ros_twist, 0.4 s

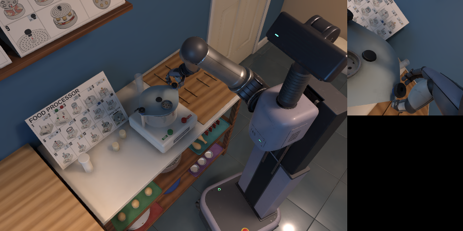R 227 -496 216, 0 0 -100, 43 -90 0, 46, tips 10 9 104, 20 68 105, 5 67 105, -8 34 51. Base. Camera 663 388 1257, -27 -54 -80, -90 44 0

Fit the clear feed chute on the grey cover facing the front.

twist: {linear: {x: 0.000, y: 0.001, z: 0.003}, angular: {x: 0.00, y: 0.00, z: -1.01}}
gripper: {position: 0.046}
thumb: {thumb_x: 0.003, thumb_y: 0.002, thumb_z: 0.002}
index: {index_x: 0.000, index_y: 0.000, index_z: 0.000}
middle: {middle_x: 0.000, middle_y: 0.000, middle_z: 0.000}
ring: {ring_x: 0.000, ring_y: -0.001, ring_z: 0.004}
cmd_vel: {linear: {x: 0.000, y: 0.000}, angular: {z: 0.000}}
